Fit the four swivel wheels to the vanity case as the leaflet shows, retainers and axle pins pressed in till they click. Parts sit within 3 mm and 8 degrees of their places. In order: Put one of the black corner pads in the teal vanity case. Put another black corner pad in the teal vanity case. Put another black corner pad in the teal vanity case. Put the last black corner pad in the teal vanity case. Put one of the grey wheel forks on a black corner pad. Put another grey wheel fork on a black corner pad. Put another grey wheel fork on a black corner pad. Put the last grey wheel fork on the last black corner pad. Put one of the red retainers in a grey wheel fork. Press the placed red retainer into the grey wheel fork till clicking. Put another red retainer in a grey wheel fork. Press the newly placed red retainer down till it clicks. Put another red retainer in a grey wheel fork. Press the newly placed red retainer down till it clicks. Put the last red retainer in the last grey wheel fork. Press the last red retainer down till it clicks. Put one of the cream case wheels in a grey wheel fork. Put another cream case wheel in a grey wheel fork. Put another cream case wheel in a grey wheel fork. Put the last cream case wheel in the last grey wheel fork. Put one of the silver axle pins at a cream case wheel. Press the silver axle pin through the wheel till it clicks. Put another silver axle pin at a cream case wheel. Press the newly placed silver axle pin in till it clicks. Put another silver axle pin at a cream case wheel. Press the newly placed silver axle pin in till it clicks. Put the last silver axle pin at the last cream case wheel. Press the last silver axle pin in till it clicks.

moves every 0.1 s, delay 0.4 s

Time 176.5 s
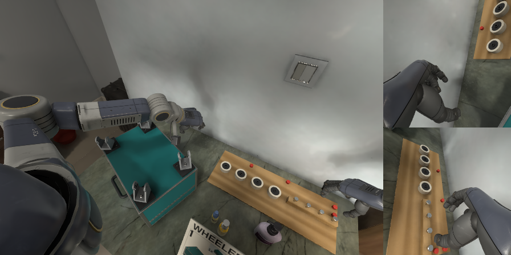C547 R621646296501600500453500588057t515511625i523582626m506583625r490540566l479539560e624583199 L504636366493594532405503470037t515490624i515419625m506457575r490460566l479461559e411570316

L553523490495491497500e555521506
L553523490495491498500t500499500e557518502
L553523490496491498500e559515498
L552522491496491498500e557513493
L549520492496492497500e556509490
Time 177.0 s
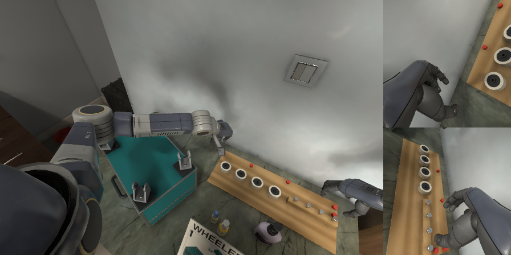C547 R620646296501600500453500588057t515511625i523582626m506583625r490540566l479539560e624582199 L534649360492597521411502454031t515485624i515423625m507457574r490460566l479461560e438585326

L540517493496493497500
L528512495498495498500
L515506498499497499500
L505501499
hold
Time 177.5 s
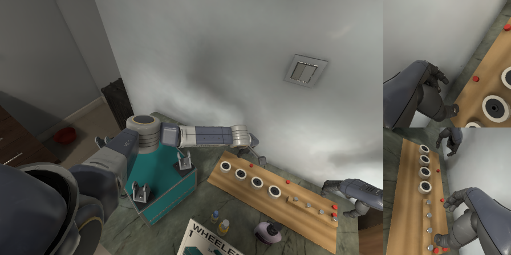C547 R620646296501600500453500588057t515511625i523582626m506583625r490540566l479539560e624582199 L560661356492599511419500441030t515484624i515423625m506457574r490460566l478461559e469593324

hold
hold
L499499500
L499501499t500495500i500505500
L501509498
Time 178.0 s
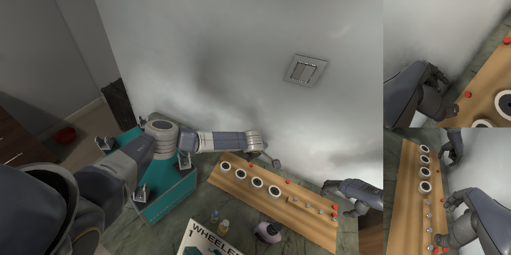C547 R620646296501600500453500588057t515511625i523582626m506583625r490540566l479539560e624582199 L571665354493599508423499436030t515484624i515423625m506457574r490460566l478461559e479594321

L502518496t500495500i500505500
L503524494t500496500i500505500
L503526495t500496500i500505500
L501523497501500499500t500496500i500505500
L499518498t500496500i500505500
L499510499t500496500i500505500
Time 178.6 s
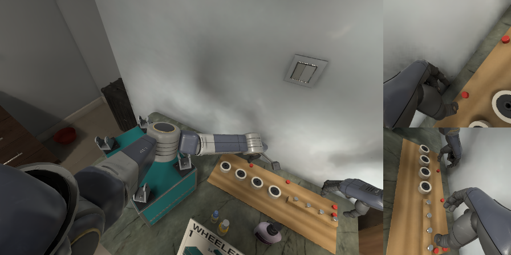C547 R620646296501600500453500588057t515511625i523582626m506583625r490540566l479539560e624582199 L572670353493599508423499436023t515480624i515427625m506457574r490460566l478461559e481596319

Lt500496500i500505500
Lt499496500i500505500
Lt499495500i500505500
Lt500495500i501506500
Lt500495500i500506500
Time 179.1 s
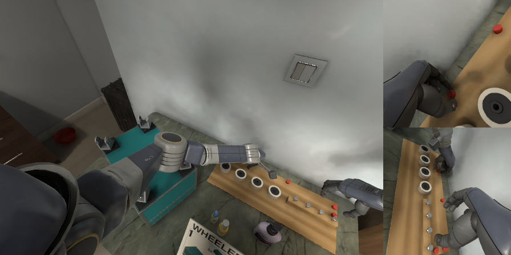C547 R620646296501600500453500588057t515511625i523582626m506583625r490540566l479539560e624582199 L573681352493599508423500436014t516474624i515434626m506457574r490460566l478461559e485600315

Lt500497500
L498499499t501496499i501505498r500500499
Lt501494498i501506497m500500497r500500497l501500497
Lt501491498i501507498
Li501507498m500500497r500500497
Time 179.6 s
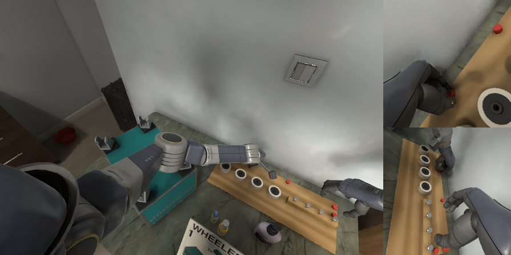C547 R620646296501600500453500588057t515511625i523582626m506583625r490540566l479539560e624582199 L574681352494599508423501436005t515469625i516441626m506457574r490460566l478461559e485600315

Li501508498m500500497r500500497l500500498
Lm500500497r500500497l500500498
hold
Lt500492498m500500497r500499498l500499498
hold
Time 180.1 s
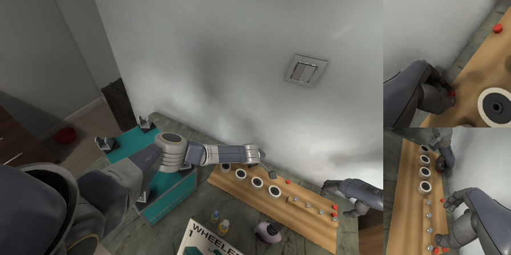C547 R620646296501600500453500588057t515511625i523582626m506583625r490540566l479539560e624582199 L573681352494599508423500436004t515468625i516441626m506457571r490460563l479461557e484600315

hold
L498499500
hold
hold
L499497499e502496502
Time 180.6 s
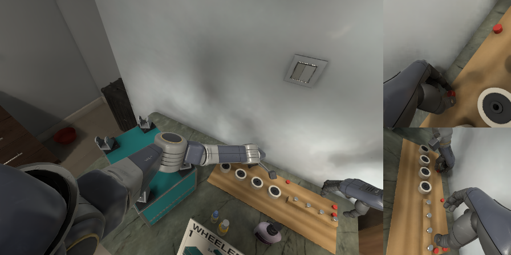C547 R620646296501600500453500588057t515511625i523582626m506583625r490540566l479539560e624582199 L573681352494599508423500436004t515468625i516442626m506456567r490459560l479460554e484600315

L499489499
L496479500
L484471502499497500500
L470466506499495500500
L458466508500493500500e458490517
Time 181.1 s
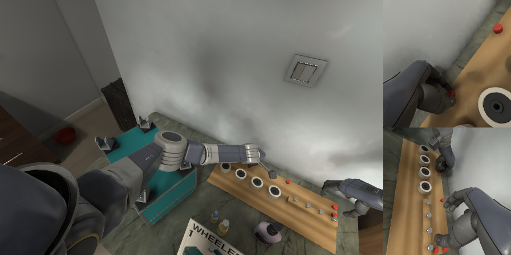C547 R620646296501600500453500588057t515511625i523582626m506583625r490540566l479539560e624582199 L573680352494599508423500436004t515468625i516442626m506456566r490459559l479460554e484600315

L451467510500492500500e454490514
L448468510500491500500e453491510
L448468510499491501500
L449467510499492501500
L449468510499492501500e457489500
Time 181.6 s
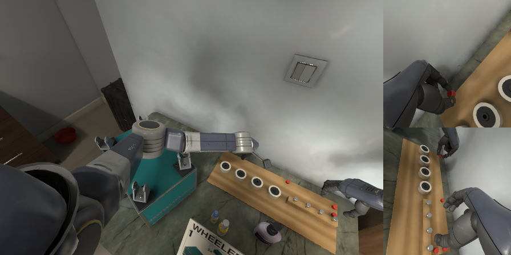C547 R620646296501600500453500588057t515511625i523582626m506583625r490540566l479539560e624582199 L560664355493599508429501430004t515468625i516442626m506456566r490459559l479460554e470596323

L448468511500491500500e459486498
L448468511500491500500e460485496
L449467510499492501500
L449467510499492501500
L449468511500491500500e465485489
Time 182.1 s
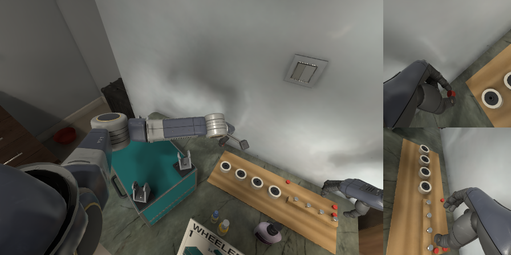C547 R620646296501600500453500588057t515511625i523582626m506583625r490540566l479539560e624582199 L535648360492599506440500420004t515468625i516442626m506456566r490459559l479460554e444591325

L449468511500491500500e465483487
L449468510499492501500e468483486
L450468510499492501500e471484485
L449469511500492500500e473485483
L448472511500492500500e474487481
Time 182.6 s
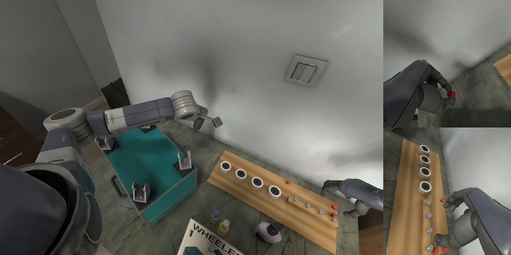C547 R621646296501600500453500588057t515511625i523582626m506583625r490540566l479539560e624583199 L505629366491599505455501411004t515468625i516442626m506456566r490459559l479460554e423583320

L445479511500491500500e473491477
L443487511500490500500e477494477
L446500511500490501500e480501477
L452510509500491500500e486506480
L465515507500493500500
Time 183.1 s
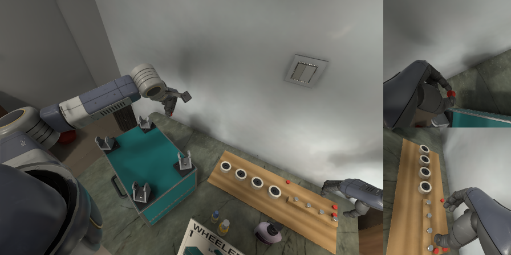C547 R621646296501600500453500588057t515511625i523582626m506583625r490540566l479539560e624583199 L477613372490600503469500405004t515468625i516442626m506456566r490459559l479460554e406575310

L477514504500495501500
L490509501
L497503500500499500500
hold
hold
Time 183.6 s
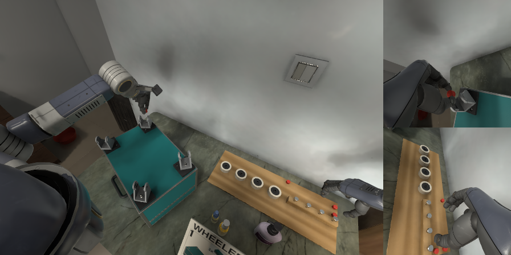C547 R621646296501600500453500588057t515511625i523582626m506583625r490540566l479539560e625583199 L453615377490600501485500401004t515468625i516442626m506456566r490459559l479460554e396576298

hold
hold
Lt502492498r499499499
hold
L500499499
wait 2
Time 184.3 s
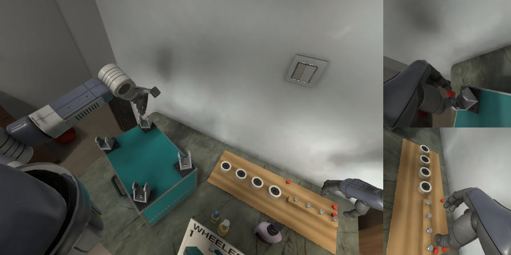C547 R621646296501600500453500588057t515511625i523582626m506583625r490540566l479539560e625582199 L451617378490599501486499401004t515468625i516442626m506456566r490459559l479460554e396578297

L500506500
L500513501
L500519501501501500500
L500521500
L499519500
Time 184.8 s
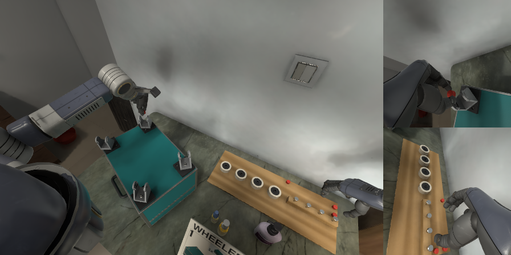C547 R621646296501600500453500588057t515511625i523582626m506583625r490540566l479539560e625582199 L451617378490599501486499401004t516468625i516442626m506456566r490459559l478460553e396578297

L499516500e501505499
L500512499
L500509499
hold
L500501499
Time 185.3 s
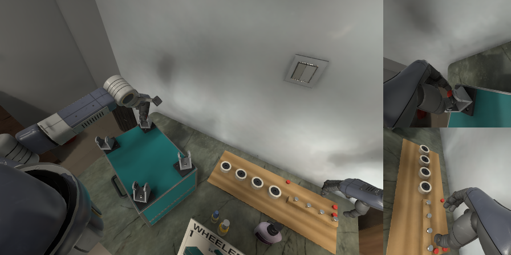C547 R621646296501600500453500588057t515511625i523582626m506583625r490540566l479539560e625582199 L452626378490599502485500401004t516468625i516442626m506456566r490459559l478460553e397583296

hold
hold
Lt500496499i501504499
Lt501500500i500501500
Lt500502500i500498500
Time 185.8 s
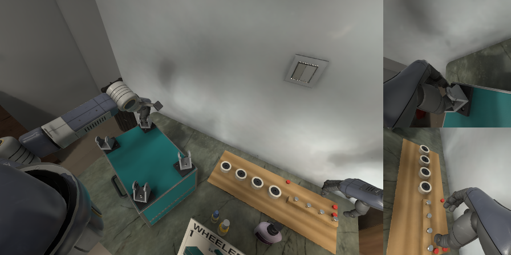C547 R621646296501600500453500588057t515511625i523582626m506583625r490540566l479539560e625582199 L452631378490599502486500401004t515468625i516442626m506456566r490459559l478460553e397585296

Lt500503500i499497500
Lt500503500i499496500
Lt500506500i499491500m500500502r500500502l500500502
Lt500513499i499485499m500501503r500501504
Lt500517499i500481499m500502504r500501505
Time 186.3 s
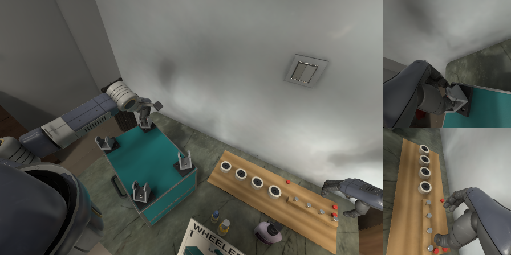C547 R621646296501600500453500588057t515511625i523582626m506583625r490540566l479539560e625582199 L452631378490599502486500401007t515470625i516441626m506456566r490459559l478460553e397585296

Lt500512499m500501504r500501504l500500502
Lm500499504
Lt500502500m500498503r500500502l500500502
Lm500499502
hold
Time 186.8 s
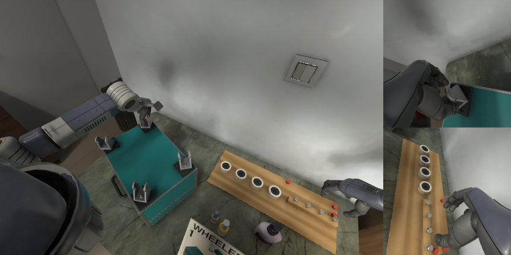C547 R621646296501600500453500588057t515511625i523582626m506583625r490540566l479539560e625582199 L452631378490599502485500401030t515485624i515422625m506458570r490460563l478460556e397585296

Ll501500501
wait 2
L499498500l500501501
L500494501
L500491502
L500489502
L500489503
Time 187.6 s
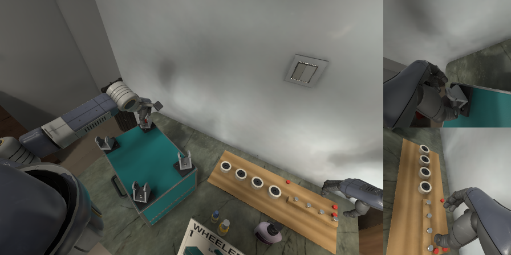C547 R621646296501600500453500588057t515511625i523582626m506583625r490540566l479539560e625582199 L452631378490599502486500401037t515489624i515418625m506457574r490460566l479460558e397585296

L500490504499500499500
L500493505498500498500
L500496507497500498500
L500500509497500497500
L500502510496499496500
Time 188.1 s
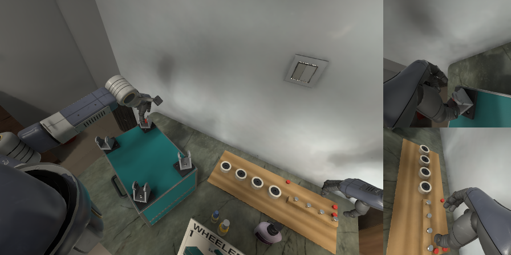C547 R621646296501600500453500588057t515511625i523582626m506583625r490540566l479539560e625582199 L452626380490599501485500401037t515489624i515418625m506457574r490460566l478461559e397582297

L501503509496500496500
L501504509496500497500
L501504508497500497500
L500504507497500497500
L500502504498500498500
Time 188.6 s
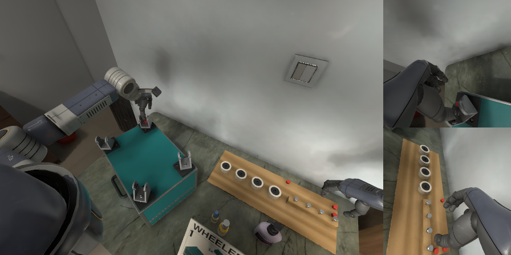C547 R621646296501600500453500588057t515511625i523582626m506583625r490540566l479539560e625582199 L452626385496600495486494401037t515489624i515418625m506457574r490460566l478461559e400581301

L499500501
hold
hold
hold
L499503499e500498501
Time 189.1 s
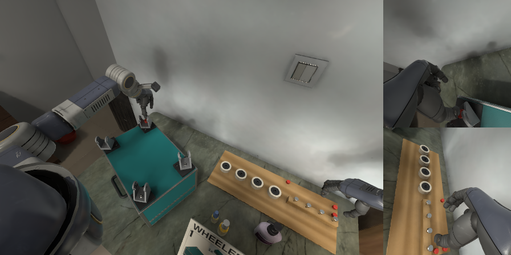C547 R621646296501600500453500588057t515511625i523582626m506583625r490540566l479539560e625582199 L453628388500599489485489402037t515489624i515418625m506457574r490460566l478461559e403582304

L499505499500499500500
L499505499
L499504499
L499505499
L500508499t500499500
L500511499
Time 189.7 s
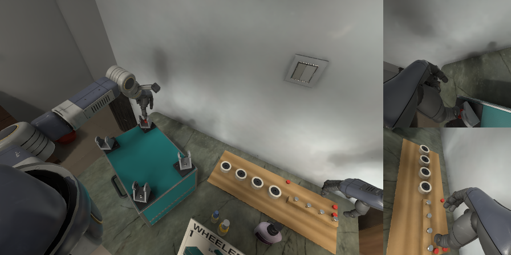C547 R621646296501600500453500588057t515511625i523582626m506583625r490540566l479539560e625582199 L453629388500599489486490402037t515489624i515418625m506457574r490460566l478461559e402582304

L499515499
L498518498
L498520498t501497501
L498520497t502496501
Lt502495501
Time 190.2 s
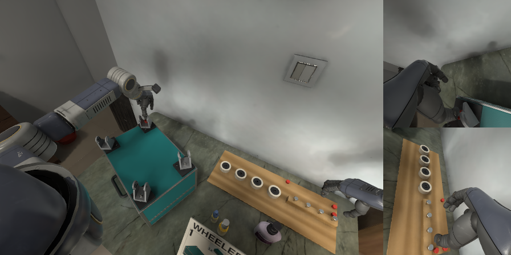C547 R621646297501600500453500588057t515511625i523582626m506583625r490540566l479539560e624583200 L453630390500599489486489402038t514490624i515418625m506457574r490460566l478461559e403582306

hold
Lt504494502
hold
Rt500498500i500504500m500495499 Lt504493502
Rt500491501i497511501m499479489 L497520497t505493501
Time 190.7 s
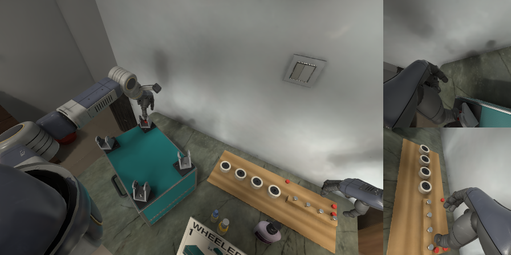C547 R620646297501600500453500588057t515511625i523582626m506583625r490540566l479539560e624583201 L453630390500599488486488402039t513491623i515418625m506457574r490460566l478461559e403583307

Rt500483500i494518500m499466471 Lt505493501
Rt500481498i494518498m500468456 Lt505492500
Rt500486497i495511497m501483462
Lt506491500
Lt506491501
Rt500499500i499503499
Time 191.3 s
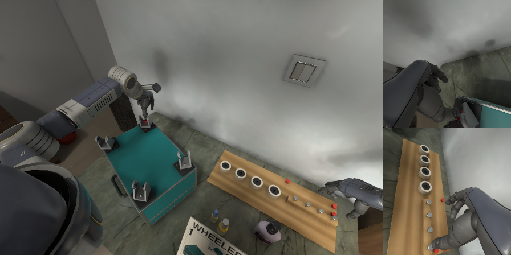C547 R620646297501600500453500588061t515502626i521594627m505560613r490540566l479539560e624583201 L453630390500599487486487402038t513491625i515418625m506457574r490460566l478461559e404582307

Lt506491501
hold
Lt506490500
Rt500509501i500496501 L498517497
R502502502500502499500t500516502i500489502 L498501498
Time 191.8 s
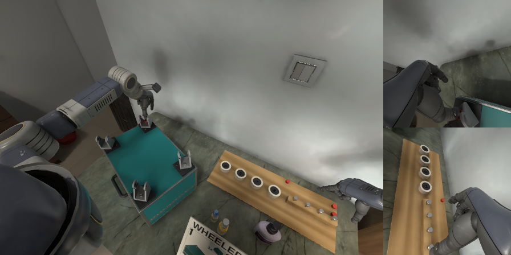C547 R621646297501600500453500588071t515488623i515603625m506544575r490540566l479539560e624583201 L453630390500599487486487402038t514490625i515418625m506457574r490460566l478461559e404582307

R506505502500503499500t500515501i500488501 L497481498t507491500e493492495
R508507501500503499500t500512500i500487500 L491463495505499499500t504495500e488484492
R510507498500503499500t500510500i500489500 L482455487504498500500t497505500e483482486
R513509497501505499500t500511500i500488500 L469461477505495500500t495507500e477488474
R517512499501507498500t500505500i500495500 L457472471506493500500t496507500e473497461
R519515501501507497500t500503500i500495500 L452487470505494500500t498504500e475502456
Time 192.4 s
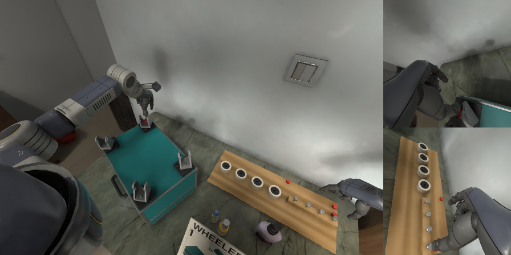C547 R622646297501600500454500589056t515499625i515597626m506544575r490540566l479539560e625583200 L453629389500599487486487402031t518483625i515418625m506457574r490460566l478461559e403581306

R519515502501507497500t500502500i500496500 L455497473504495500500
R519515502501507498500 L465502478503496500500
R519515502501507498500t500503500i500496500m500500499l500500499 L477503485502497500500
R520515501501507497500t501511498i501488498m500500497r500500498l500501498 L488502492
R519514501501507498500t500501500i500501500m501500500r500500501l500501500e500504506
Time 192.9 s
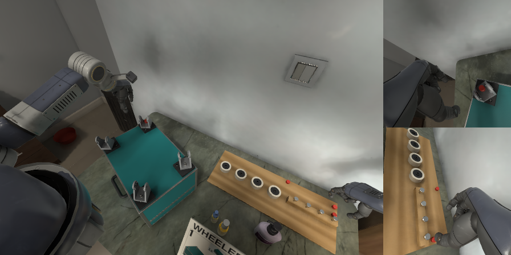C547 R629652297504600501463501593034t515513625i515582625m506544575r490540566l479539560e624586200 L437610379500600496494496400035t516488625i515418625m506457574r490460566l478461559e391576289

R515511500501506498500t500498500i500504500m500500501r500500501l500500501
R510508500500504498500i499506501r500500501
R508507499500503499500
R508506499501503499500
R505503500
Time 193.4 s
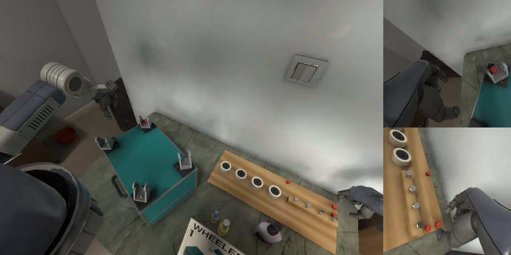C547 R640660298508600501476501597022t516520624i516571625m506544573r490540565l479539559e623590202 L424611371500600500499500400036t516489625i515418625m506457574r490460566l478461559e387580277

hold
hold
hold
R496509498t500506500i500494500
R493519497
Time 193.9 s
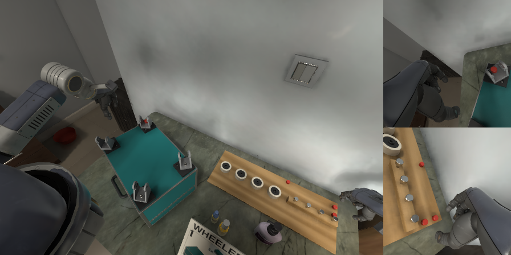C547 R646665299510599502483500598029t515516624i515578626m506543574r490540566l478539560e623591203 L424611371500600500499500400036t516489625i515418625m506457574r490460566l478461559e387580277

R491526497i500494500
R492528497t500504500i500494500e494514504
R495526497t500504500i500494500
R498521498t500504500i500494500
R499512499t500504500i500494500
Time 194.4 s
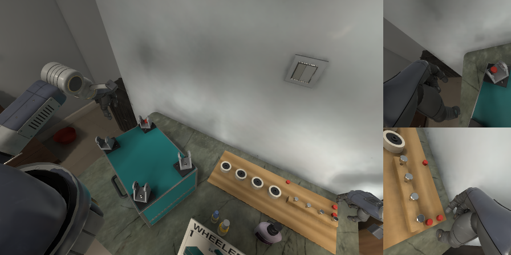C547 R644670298510599502483500598022t515521624i515573626m506543574r490540566l478539560e621594203 L424611371500600500499500400036t516489625i515418625m506457574r490460566l478461559e387580277

Rt499504500i500494500
Rt500505500i501494500
Rt500505500i501493500
Rt500505500i501492500
Rt500505500i501492499
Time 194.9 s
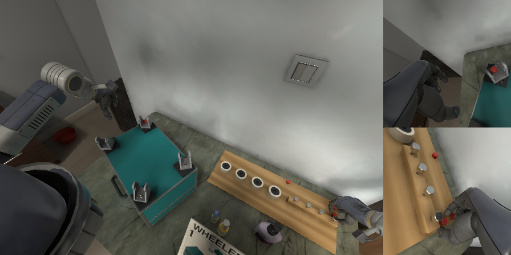C547 R642681298510599502483500598014t515526624i515565626m506543574r490540566l478539560e618600205 L424611371500600500499500400036t516489625i515418625m506457574r490460566l478461559e387580277

Rt500501500
Rt500505498i501492497m500500499r500500499l500500499
Rt500507498i501491497m500500497r500500497l501500497
Rt501509498
Rt501508498m500500497r500500497l501500497
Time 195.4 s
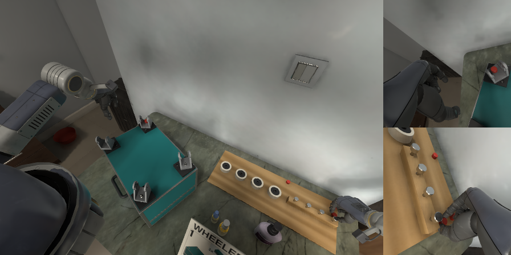C547 R642681298510599502483500598005t515531625i516559627m506543574r490540566l478539560e618600205 L424611371500600500499500400036t516489625i515418625m506457574r490460566l478461559e387580277

Rm500500497r500500497l500500498
hold
Rm500500497r500501498l500501498
R500499499
R500490499
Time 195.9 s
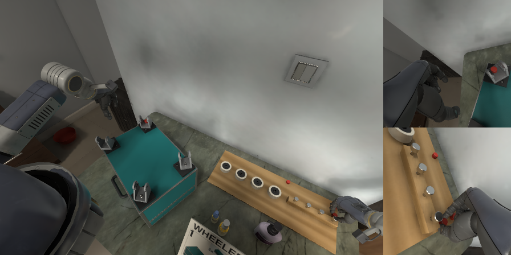C547 R642681298510599502483500598004t515531625i516558626m506544571r490540563l479539556e618600205 L424611371500600500499500400036t516489625i515418625m506457574r490460566l478461559e387580277

R499479499500499500500t501507498i501493498m500500498r499501499
R492465498500493500500t501506499m500500499e509480492
R482455499500486500500e510476491
R475450499500481500500m500500501e509476493
R470448499500478500500r500500501e508477496
R469447499500476500500e509477500
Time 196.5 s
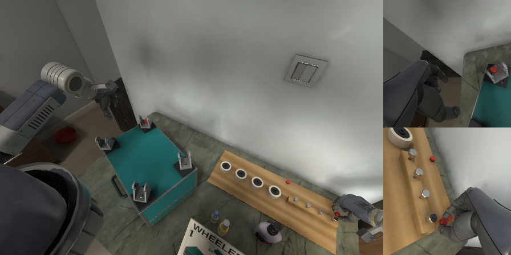C547 R642675298510599502481500598004t515531624i516558626m506544567r490541560l479540554e619598204 L424611371500600500499500400036t516489625i515418625m506457574r490460566l478461559e387580277

R469447499499476501500e509477504
R469447500499476501500t501508498e509477508
R468447500500476501500i501493498r500500499e509476511
R465450499500475501500m500500499e508479512
R462453499500474501500e508479518
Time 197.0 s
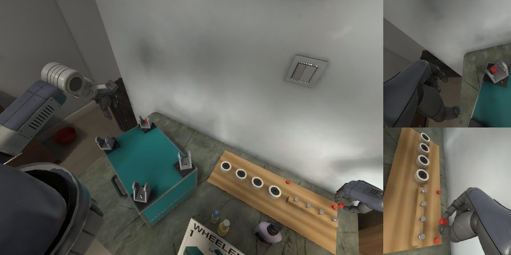C547 R627647297510599506445501584005t515531625i516557626m506544568r490541560l479540554e624585200 L424611371500600500499500400036t516489625i515418625m506457574r490460566l478461559e387579277

R456460500500474501500i501492498e507482522
R450467500500473501500e506486526
R445478499500473500500e505490529
R442487499500474500500e503495534
R440494499500476501500i501493498e500499540
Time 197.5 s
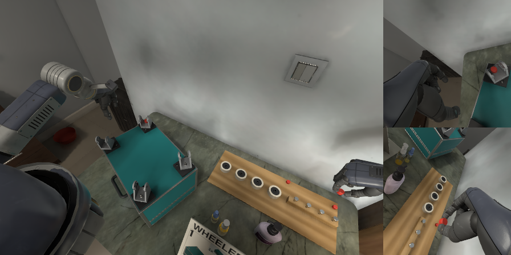C547 R610622297506599509416501554004t515531625i516558626m506544567r490541560l479540554e628572205 L424611371500600500499500400036t516489625i515418625m506457574r490460566l478461559e387579277

R440498499500476501500t501507498i501494498e498500544
R440500499500476500500m500500501e495501549
R440500499500477500500e491501552
R440500499500477501500e485500556
R440500499500477501500e480500557
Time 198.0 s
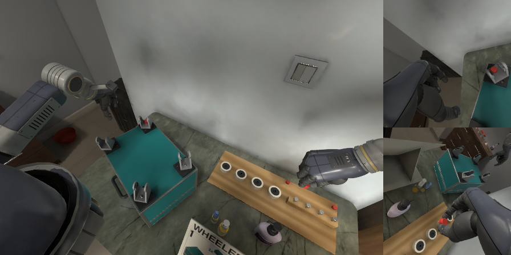C547 R577612297501599510400500503004t515531625i516558626m506544567r490541560l479540554e631568222 L424612371500600500499500400036t516489625i515418625m506457574r490460566l478461559e387580277

R440500499500477501500e473500559
R440500499500476501500e465499560
R440500499500476501500i501493498r500500501e458500558
R440499499500476500500t501507498i501492498e452500554
R440500498501477500500t501508498m500500499r500500499e444500550
